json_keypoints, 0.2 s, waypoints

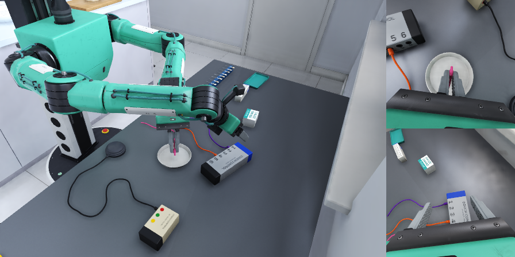R 857 -189 143, 30 57 -76, 89 -46 0, 88. L 677 -252 41, 25 -43 -87, -86 -51 0, 7. Camera 967 -826 672, -28 71 -64, 92 39 3
{"right": {"points": [821.3, -257.8, 235.0, 809.1, -164.5, 143.0, 905.0, -213.8, 143.5]}, "left": {"points": [646.3, -200.6, 145.4, 665.0, -258.7, 41.1, 688.6, -244.6, 41.2]}}

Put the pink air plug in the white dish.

{"right": {"points": [821.2, -258.4, 237.8, 808.4, -165.1, 145.8, 904.5, -214.2, 146.1]}, "left": {"points": [646.5, -201.0, 129.0, 658.0, -263.4, 24.7, 696.2, -240.7, 24.9]}}
